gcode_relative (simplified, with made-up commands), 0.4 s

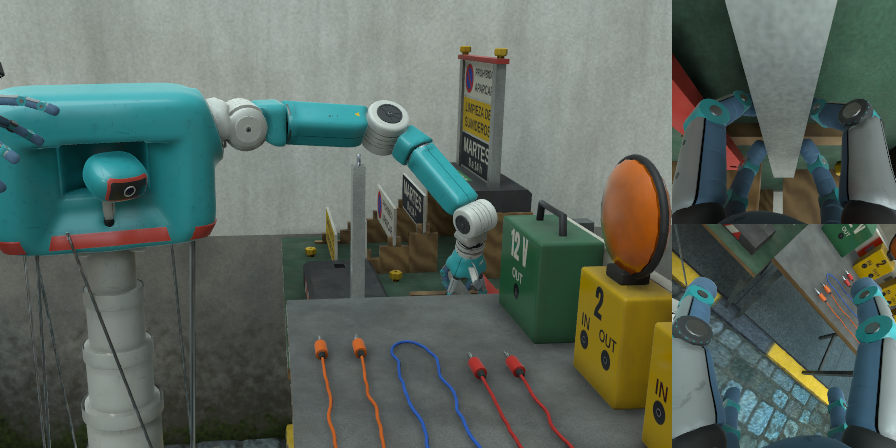R 340 -118 1133, 13 78 -61, 98 -19 -3, 126, tips 0 -73 123, 72 0 123, 0 72 123, -72 0 123. L 163 738 734, -40 10 -91, 45 -84 -29, 45, tips 0 28 123, 30 0 123, 0 -30 123, -28 0 123. Base. Camera 1538 -33 1300, -91 32 -25, 33 95 0

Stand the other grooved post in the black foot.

T2 G91 G1 X0.6 Y-1.0 Z18.6 A-0.5 B0.2 C-1.0 S23.2
T2 M100 (thumb) 0.0 -29.9 -15.1
T2 M100 (index) -35.0 0.0 -23.3
T2 M100 (middle) 0.0 35.8 -23.3
T2 M100 (ring) 34.1 0.0 -23.7
